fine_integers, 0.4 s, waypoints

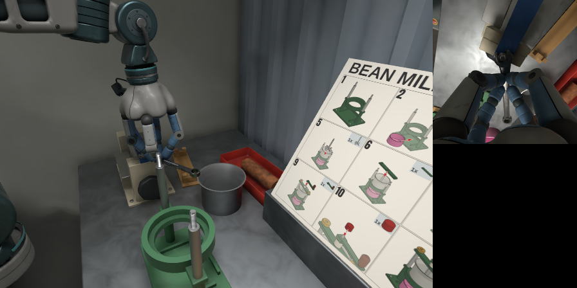R 502 -45 148, 2 -5 -100, 91 -40 4, 9, tips 0 -11 158, 15 0 158, 0 17 157, -13 0 156. Base. Camera 364 -529 431, 45 75 -48, 85 -52 -2
50234,-4495,14779,25854,16834,-110,923,0,-1093,15848,1475,0,15838,0,1730,15676,-1300,0,15557,0,0,0

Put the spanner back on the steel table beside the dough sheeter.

50523,-4961,14851,25704,17347,-265,0,0,1520,14184,-2118,0,13264,0,-1319,13615,1522,0,13562,3,-1,7
